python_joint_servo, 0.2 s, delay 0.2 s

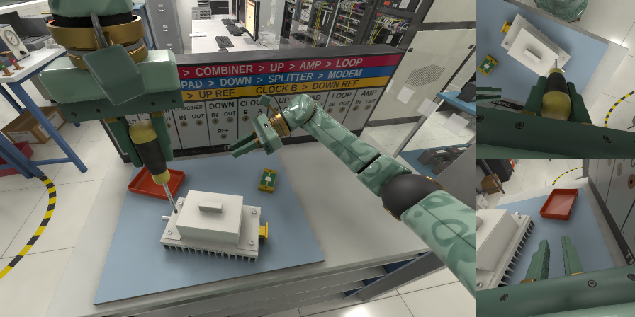R joints 65 26 -48 71 -96 89 86, 568 -53 128, -9 88 -46, 100 10 0, 20. L joints 119 27 -76 112 164 -131 -33, 370 83 311, -1 0 -100, -17 99 0, 29. Torso joints 301. Base. Head -7 44. Camera 162 -10 491, 71 -9 -70, -12 -99 0
right.servo_j([1.135, 0.453, -0.835, 1.239, -1.683, 1.549, 1.498])
right.gripper.move(0.020)
left.servo_j([2.078, 0.474, -1.329, 1.947, 2.864, -2.284, -0.573])
left.gripper.move(0.029)
torso.move(0.301)
base.move(0.000, 0.000, 0.000)
head.move(-0.124, 0.770)

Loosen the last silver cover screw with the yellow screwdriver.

right.servo_j([1.133, 0.451, -0.836, 1.232, -1.682, 1.549, 1.491])
left.servo_j([1.999, 0.576, -1.309, 2.011, 2.834, -2.328, -1.487])
left.gripper.move(0.000)
torso.move(0.303)
